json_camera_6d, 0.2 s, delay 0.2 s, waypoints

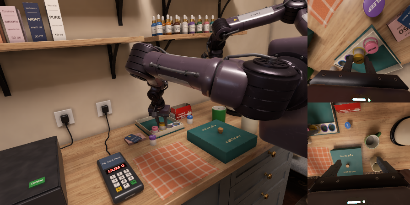R 320 -93 902, 8 95 32, 86 -22 45, 110. L 47 116 958, 18 78 60, -94 -4 34, 34. Base. Camera 478, -8 -95 -32
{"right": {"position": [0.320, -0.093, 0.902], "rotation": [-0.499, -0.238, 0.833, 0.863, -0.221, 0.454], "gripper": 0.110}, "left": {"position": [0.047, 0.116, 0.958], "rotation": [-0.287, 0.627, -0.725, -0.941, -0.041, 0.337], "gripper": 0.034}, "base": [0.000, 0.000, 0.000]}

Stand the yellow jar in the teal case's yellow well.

{"right": {"position": [0.320, -0.093, 0.901], "rotation": [-0.499, -0.239, 0.833, 0.863, -0.221, 0.454], "gripper": 0.110}, "left": {"position": [0.048, 0.125, 0.960], "rotation": [-0.278, 0.628, -0.727, -0.944, -0.039, 0.328], "gripper": 0.044}, "base": [0.000, 0.000, 0.000]}
